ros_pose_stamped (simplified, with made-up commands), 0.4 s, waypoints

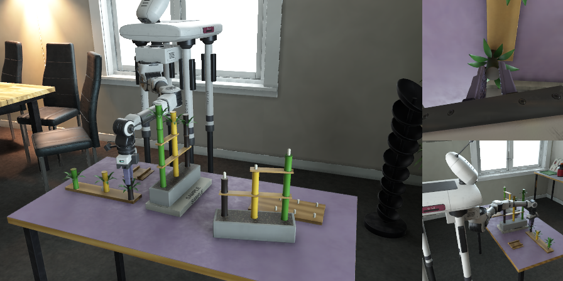R 831 288 101, 0 0 -100, -94 -33 0, 22. Base. Camera 1865 1187 761, -84 -42 -35, -45 89 -1
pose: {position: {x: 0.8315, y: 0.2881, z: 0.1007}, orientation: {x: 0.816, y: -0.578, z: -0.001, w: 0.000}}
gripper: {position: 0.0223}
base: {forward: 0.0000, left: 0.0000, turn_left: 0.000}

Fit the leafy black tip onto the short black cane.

pose: {position: {x: 0.8323, y: 0.2598, z: 0.2513}, orientation: {x: 0.814, y: -0.581, z: 0.000, w: -0.001}}
gripper: {position: 0.0003}
base: {forward: 0.0000, left: 0.0002, turn_left: 0.000}
